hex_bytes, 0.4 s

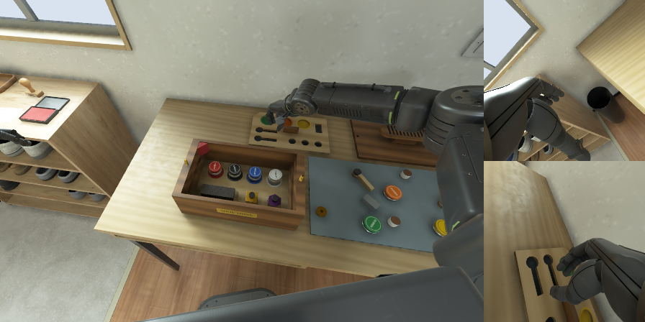R 115 525 526, 4 100 2, -50 0 86, 23, tips 13 21 105, 20 57 105, 6 57 105, -8 34 56, -17 33 50. L -540 407 297, 0 100 0, -11 0 -99, 81, tips 13 10 103, 18 -89 104, 3 -90 105, -11 -90 102, -24 -88 86. Base. Head -9 54. Camera 1497, 0 81 58, 100 0 0

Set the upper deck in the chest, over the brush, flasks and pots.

62F84C8CE816848B8EB78800800800800800800800800800800800800800800800800800800800800800000800800800800800800800800800800800800800800800800800800800800
